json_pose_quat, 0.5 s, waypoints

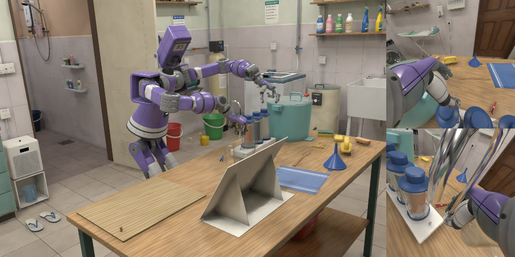R 547 -37 162, -7 25 -96, 98 22 -2, 12, tips 15 31 124, 24 57 125, 6 57 126, -10 43 56. L 628 236 290, 14 -40 -90, -95 -32 -1, 63, tips 15 -8 124, 24 -86 125, 6 -86 125, -10 -41 66. Base. Camera 1233 -1778 742, -47 84 -28, 88 48 -5
{"right": {"position": [0.547, -0.037, 0.162], "rotation": [0.109, -0.621, -0.773, -0.077], "gripper": 0.012, "thumb": [0.015, 0.031, 0.124], "index": [0.024, 0.057, 0.125], "middle": [0.006, 0.057, 0.126], "ring": [-0.010, 0.043, 0.056]}, "left": {"position": [0.628, 0.236, 0.290], "rotation": [0.125, 0.792, -0.570, 0.179], "gripper": 0.063, "thumb": [0.015, -0.008, 0.124], "index": [0.024, -0.086, 0.125], "middle": [0.006, -0.086, 0.125], "ring": [-0.010, -0.041, 0.066]}, "base": [0.000, 0.000, 0.000]}

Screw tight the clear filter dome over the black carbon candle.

{"right": {"position": [0.546, -0.036, 0.104], "rotation": [0.109, -0.619, -0.773, -0.079], "gripper": 0.000, "thumb": [0.018, 0.047, 0.119], "index": [0.022, 0.048, 0.122], "middle": [0.006, 0.050, 0.123]}, "left": {"position": [0.653, 0.262, 0.289], "rotation": [0.097, 0.900, -0.317, 0.282], "thumb": [0.015, -0.009, 0.124]}}
